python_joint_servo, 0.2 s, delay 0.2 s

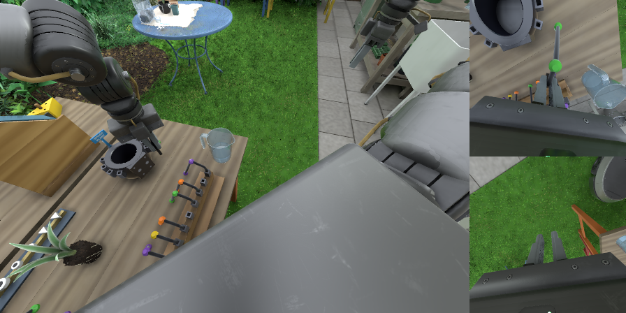R joints -15 130 -18 77 -53 49 -118, 395 -704 263, 12 7 -99, -54 84 0, 16. L joints 116 5 -110 100 -66 24 8, 481 28 166, -3 -4 -100, 3 -100 3, 7. Torso joints 671. Base. Camera 110 -36 553, 46 -28 -84, -51 -86 0
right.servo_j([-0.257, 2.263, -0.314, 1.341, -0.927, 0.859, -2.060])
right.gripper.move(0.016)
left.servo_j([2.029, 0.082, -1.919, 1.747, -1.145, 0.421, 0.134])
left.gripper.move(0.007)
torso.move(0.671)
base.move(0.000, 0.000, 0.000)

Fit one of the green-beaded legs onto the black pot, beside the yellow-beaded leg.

right.servo_j([-0.258, 2.264, -0.315, 1.339, -0.927, 0.862, -2.061])
left.servo_j([2.034, 0.051, -2.118, 1.451, -1.075, 0.537, -0.457])
left.gripper.move(0.000)
